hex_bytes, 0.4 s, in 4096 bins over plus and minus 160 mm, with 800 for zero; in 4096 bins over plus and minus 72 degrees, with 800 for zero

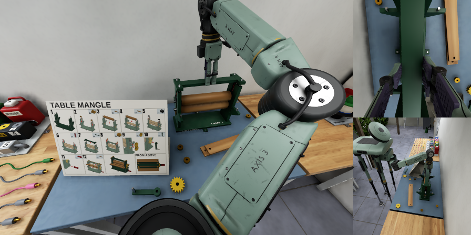R 141 245 516, 13 99 3, 18 1 -98, 35. Base. Camera 514, 0 68 73, 100 0 0

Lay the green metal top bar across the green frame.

7F280786C8027F2802FFC800800800
